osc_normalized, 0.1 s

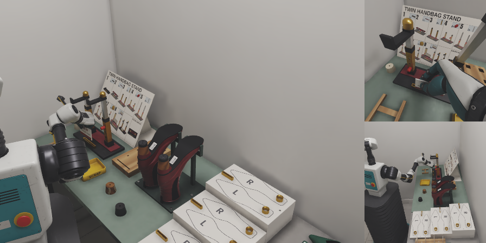R 712 -287 136, 46 16 -87, 35 -94 1, 0, tips 15 38 124, 24 51 126, 6 51 126, -10 43 56, -22 42 51. Base. Camera -857 -166 1076, 79 -33 -52, -39 -92 0

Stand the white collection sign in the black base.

[0.037, -0.014, -0.058, 0.006, -0.002, 0.007, 1.00, 0.000, 0.000, 0.000, 0.000, 0.000, 0.000, 0.000, 0.000, 0.000, 0.000, 0.000, 0.000, 0.000, 0.000, 0.000, 0.000, 0.000, 0.000]
